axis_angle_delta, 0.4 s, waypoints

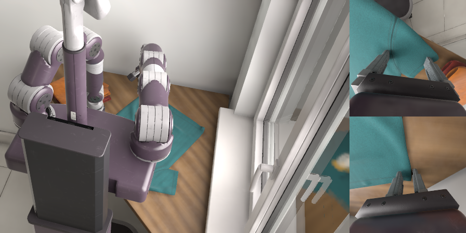R 584 -64 24, 0 0 -100, 43 90 0, 28. L 325 83 16, 2 3 -100, 44 90 4, 94. Base. Camera -857 -313 1604, 65 5 -76, 21 -97 12

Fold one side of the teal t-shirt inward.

right position: -0.4 0.0 0.0; rotation: 0.02 0.12 0.99 0.4; gripper: 2.2
left position: 0.2 0.4 1.1; rotation: 0.70 -0.71 -0.04 0.8; gripper: 8.0
base: 0.0 0.0 0.0
